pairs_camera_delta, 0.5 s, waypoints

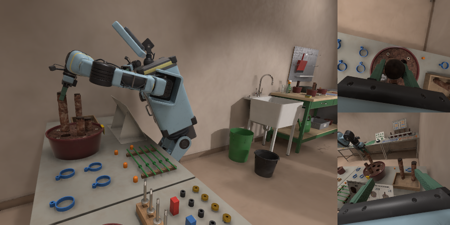R -435 -351 1605, -63 49 -60, -75 -20 62, 110. L -578 -82 999, -36 93 6, -49 -24 84, 45. Base. Camera 1301, 4 -97 -25

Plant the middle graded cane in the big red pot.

R: position x=+0 y=+0 z=+0 | L: position x=-3 y=+40 z=+11 grip=-10
